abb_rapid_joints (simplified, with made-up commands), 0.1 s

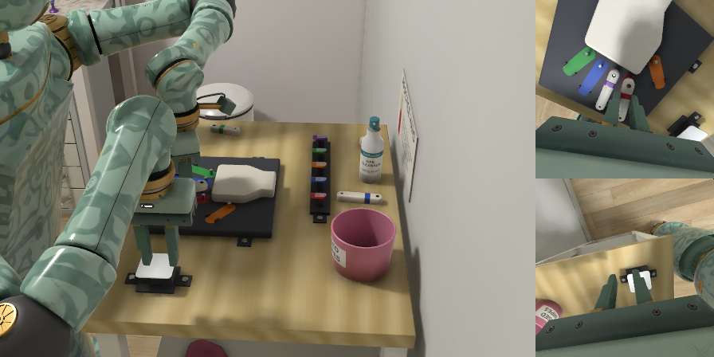R joints 105 51 -66 131 -129 136 121, 424 -198 102, 1 1 -100, -100 0 -1, 27. L joints 117 22 -90 122 133 -108 -28, 414 45 56, 1 0 -100, 30 -95 0, 17. Torso joints 147. Base. Camera 638 -901 725, -7 82 -57, 100 7 -2
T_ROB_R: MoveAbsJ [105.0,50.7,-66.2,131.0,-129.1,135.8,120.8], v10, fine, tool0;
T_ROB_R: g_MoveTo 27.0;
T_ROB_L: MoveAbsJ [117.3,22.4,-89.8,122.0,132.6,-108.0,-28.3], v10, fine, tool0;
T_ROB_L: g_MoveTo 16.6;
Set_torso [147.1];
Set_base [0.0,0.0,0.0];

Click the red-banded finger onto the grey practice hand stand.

T_ROB_L: MoveAbsJ [117.0,22.4,-89.9,122.0,132.2,-107.9,-28.3], v20, fine, tool0;
T_ROB_L: g_MoveTo 9.6;
Set_base [0.0,-0.1,0.0];
